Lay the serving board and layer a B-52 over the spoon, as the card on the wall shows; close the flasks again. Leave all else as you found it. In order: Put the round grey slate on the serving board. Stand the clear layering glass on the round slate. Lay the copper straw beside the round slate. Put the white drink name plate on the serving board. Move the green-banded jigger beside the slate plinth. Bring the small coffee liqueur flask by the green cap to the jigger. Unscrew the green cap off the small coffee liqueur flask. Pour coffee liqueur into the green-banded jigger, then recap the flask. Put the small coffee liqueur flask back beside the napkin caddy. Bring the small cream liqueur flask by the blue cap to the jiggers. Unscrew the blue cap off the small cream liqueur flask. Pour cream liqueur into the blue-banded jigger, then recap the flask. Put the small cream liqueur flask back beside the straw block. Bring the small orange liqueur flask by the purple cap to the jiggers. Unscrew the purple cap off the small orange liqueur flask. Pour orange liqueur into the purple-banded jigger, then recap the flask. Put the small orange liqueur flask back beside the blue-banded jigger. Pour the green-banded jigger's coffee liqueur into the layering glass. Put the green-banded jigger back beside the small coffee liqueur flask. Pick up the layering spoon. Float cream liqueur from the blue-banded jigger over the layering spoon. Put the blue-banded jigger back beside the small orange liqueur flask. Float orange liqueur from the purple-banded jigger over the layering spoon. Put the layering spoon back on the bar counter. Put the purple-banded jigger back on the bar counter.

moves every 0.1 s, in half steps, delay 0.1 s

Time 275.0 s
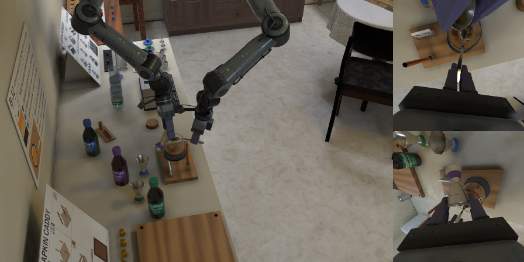C539 R465783596514588454473548583047e394677639 L489789596474596506523500597011e564684621

hold
R500500500498500501500
hold
hold
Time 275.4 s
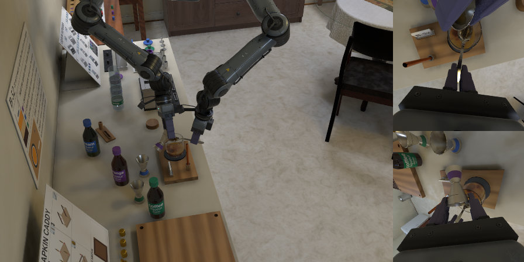C539 R466783596514588454473548583047e394677639 L489789596474596506523500597011e564684621

R500500500499500503500
hold
R500500500
hold
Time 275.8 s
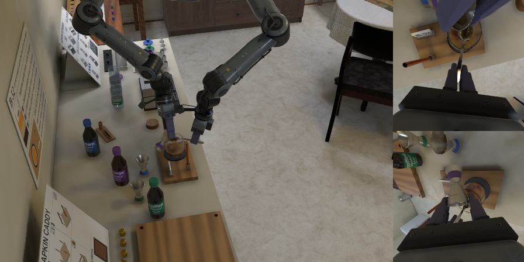C539 R466783596513588453472548583047e395677638 L489789596474596506523500597011e564684621

hold
R500500500498500501500
hold
hold
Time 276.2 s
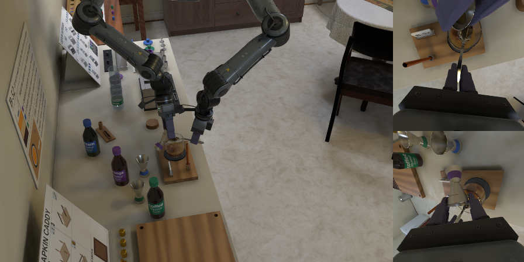C539 R465783596512587453472549583047e395677638 L489789596474596506523500597011e564684621

hold
R500500500498500501500
hold
hold
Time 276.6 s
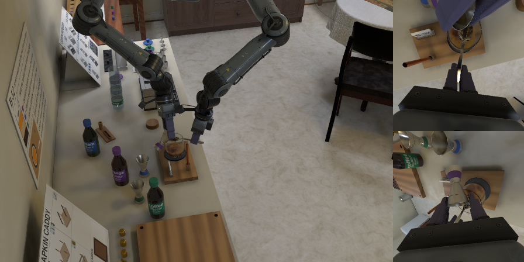C539 R465783596512587452472549582047e395677638 L489789596474596506523500597011e564684621

hold
hold
hold
R502500499499500503500
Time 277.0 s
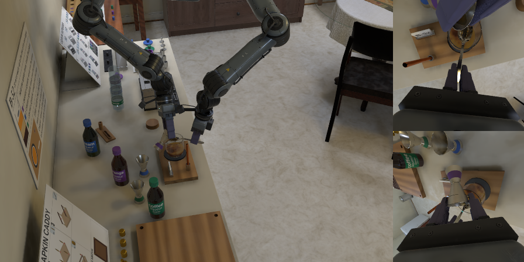C539 R465783596512587452472549582047e395677638 L489789596474596506523500597011e564684621

hold
hold
hold
R500500500498500501500
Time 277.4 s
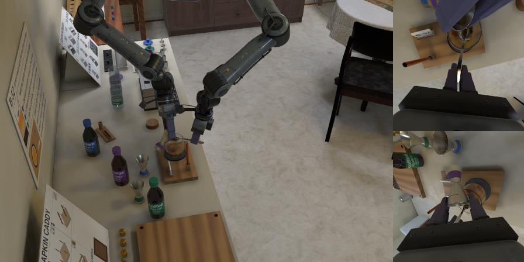C539 R466783596511587452471549582047e396677638 L489789596474596506523500597011e564684621

hold
hold
hold
R500498500498500501500
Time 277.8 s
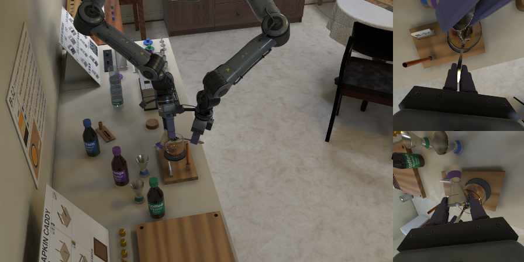C539 R466783596510587451471550582047e396677638 L489789596474596506523500597011e564684621

hold
hold
R500500500
R500500500499500503500
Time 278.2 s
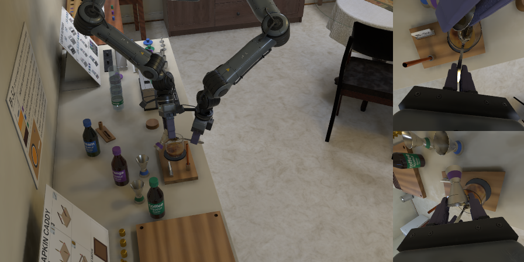C539 R466783596510586450471550581047e396677638 L489789596474596506523500597011e564684621

hold
hold
hold
R500500500498500501500
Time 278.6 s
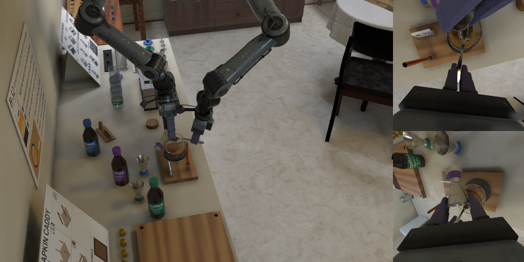C539 R466783596509586450470550581047e397677638 L489789596474596506523500597011e564684621

hold
hold
hold
R498500501498500501500
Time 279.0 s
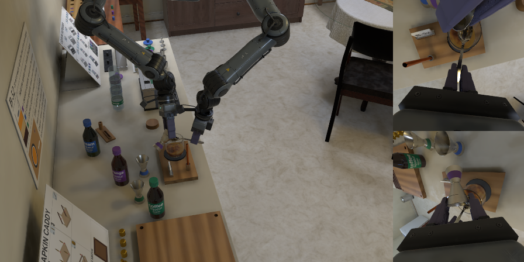C539 R466783596508586450470550581047e397678638 L489789596474596506523500597011e564684621

hold
hold
R500500500499500503500
hold
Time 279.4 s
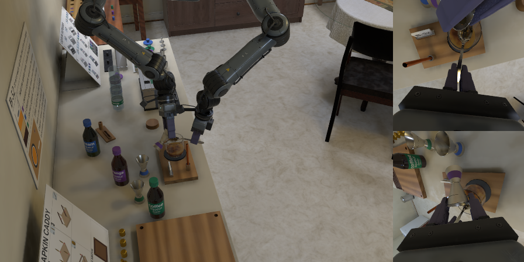C539 R465783596508586449469551581047e398678638 L489789596474596506523500597011e564684621

hold
hold
R500498500498500501500
hold
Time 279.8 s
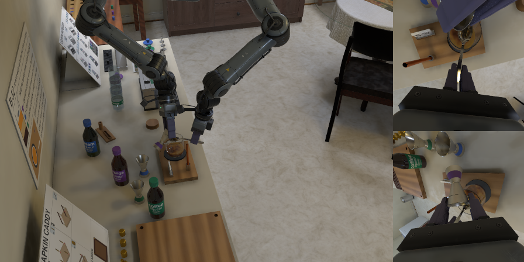C539 R465783596507586449469551580047e398678638 L489789596474596506523500597011e564684621

hold
R500500500498500501500
hold
hold
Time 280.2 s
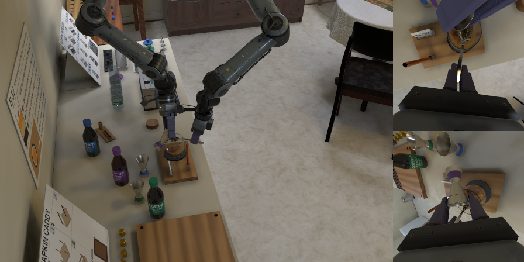C539 R466783596506585448469552580047e398678638 L489789596474596506523500597011e564684621

hold
R500500500499500503500
hold
hold
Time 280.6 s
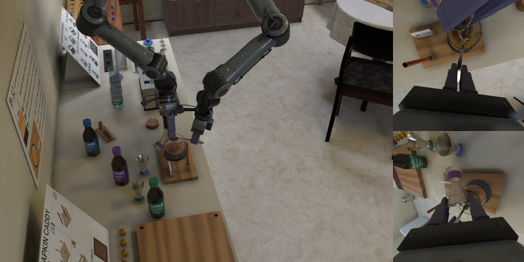C539 R466783596506585447468551580047e399678638 L489789596474596506523500597011e564684621

R500500500498500501500
hold
hold
R499498498498500501500
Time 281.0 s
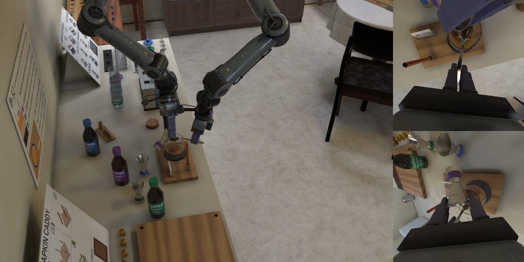C539 R466783596505585447468552579047e399678638 L489789596474596506523500597011e564684621

hold
hold
hold
R500500500499500503500
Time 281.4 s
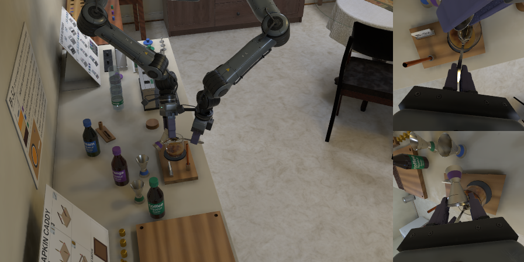C539 R465783596505584446468552579047e399678638 L489789596474596506523500597011e564684621

hold
R501500502498500501500
hold
hold
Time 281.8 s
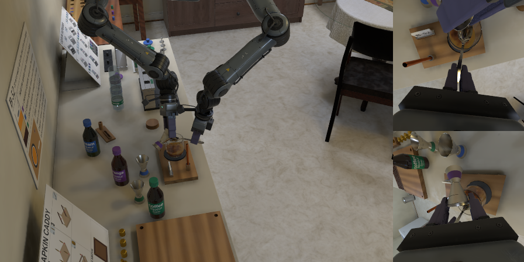C539 R466783596504584446467552578047e400678638 L489789596474596506523500597011e564684621

R500500500498500501500
hold
Re508496498
R499498498499500503500
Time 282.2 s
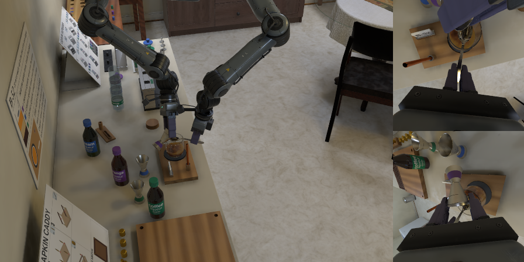C539 R466783597503583445467553578047e400678638 L489789596474596506523500597011e564684621

hold
hold
R501500502498500501500
hold
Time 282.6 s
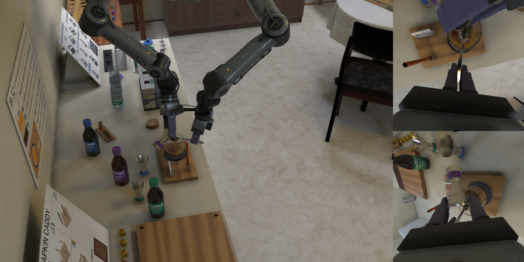C539 R465783596502583444466553578047e401678638 L489789596474596506523500597011e564684621

hold
hold
hold
R502500499
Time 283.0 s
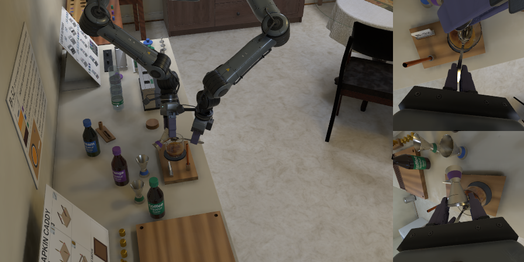C539 R466783596502583444466553577047e401678638 L489789596474596506523500597011e564684621

R501500497498500501500
hold
hold
R500500500499500503500
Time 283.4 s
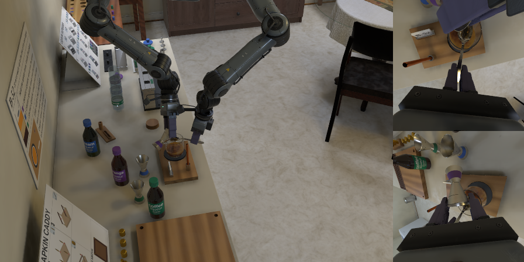C539 R466783596502583444466554577047e402678638 L489789596474596506523500597011e564684621

hold
R502500499498500501500
hold
R500500500498500501500
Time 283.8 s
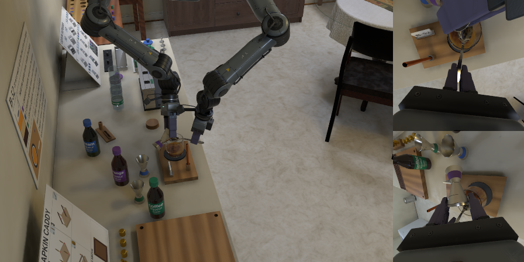C539 R466783596501582443465554577047e403679638 L489789596474596506523500597011e564684621

hold
R500498500498500501500
R500498500
R501500502499500503500
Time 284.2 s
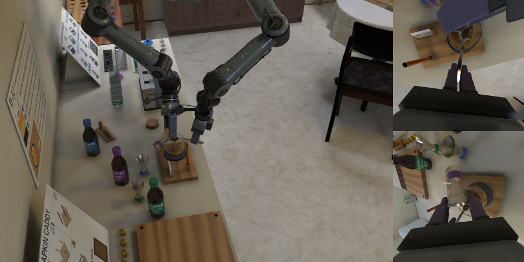C539 R466783596500581442464554576047e403679638 L489789596474596506523500597011e564684621

hold
R500500500498500501500
R499500498498500501500
R500500500
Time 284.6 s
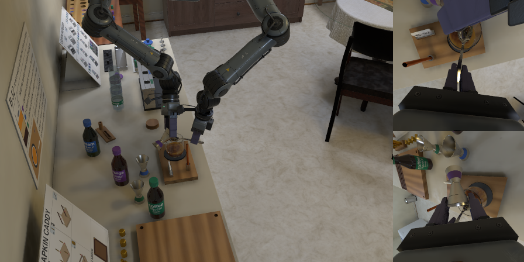C539 R466783596499581441464554576047e404679638 L489789596474596506523500597011e564684621

R500498500499500503500
hold
R501500502498500501500
R501500502497500502500
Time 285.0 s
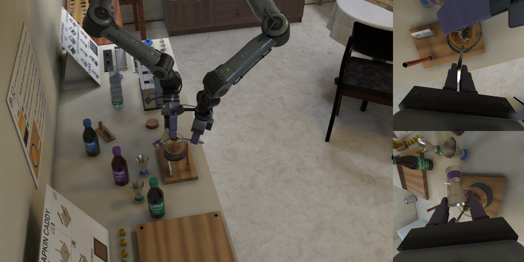C539 R466783596498581441463554575047e404679638 L489789596474596506523500597011e564684621

hold
hold
R499500498498500501500
hold
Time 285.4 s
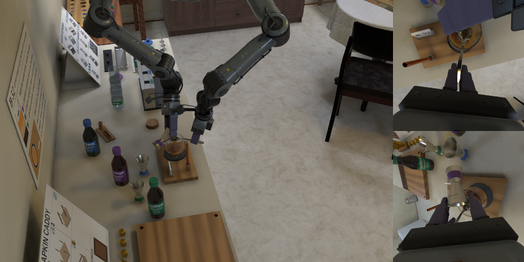C539 R466783596497580440462555575047e405680638 L489789596474596506523500597011e564684621

R500500500499500503500
R500500500498500504500
hold
R500500500498502501500
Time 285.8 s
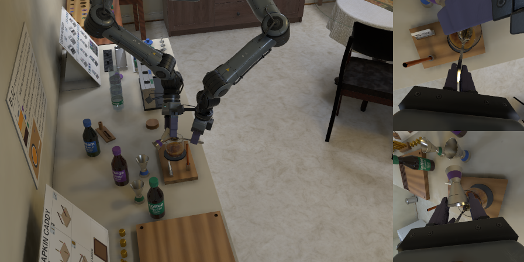C539 R466783596496579439461555574047e406680639 L489789596474596506523500597011e564684621

R500498500498502501500
R500498500498500504500
hold
R500500500498500504500
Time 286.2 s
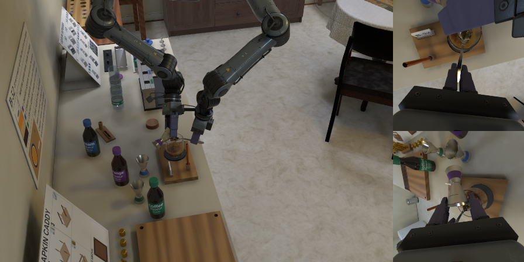C539 R466783596494578438461556573047e407681639 L489789596474596506523500597011e564684621

R500500500496500505500
R501498502496500505500
R501498502496500505500
R502498499494500506500
